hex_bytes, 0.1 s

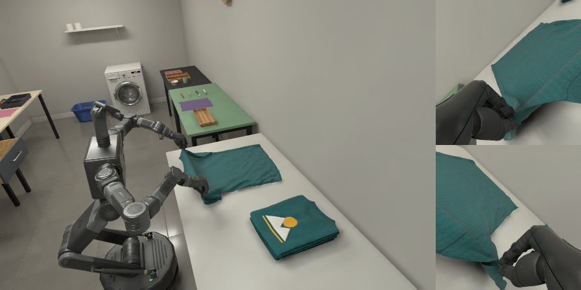R -148 911 1091, 18 98 10, 87 -21 44, 0, tips 16 38 125, 22 51 126, 8 49 126, -11 42 119, -28 49 109. L -306 900 1552, 21 98 2, -97 21 -8, 0, tips 15 -41 125, 22 -51 126, 4 -49 126, -12 -47 122, -28 -49 109. Base. Camera 1817, -4 50 87, 100 7 0

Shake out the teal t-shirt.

7FC81681280A802800FFA8008008008008008008008008008008008008008008007FA7EA8127F6802800FFF80080080080080080080080080080080080080080080078B8007FB
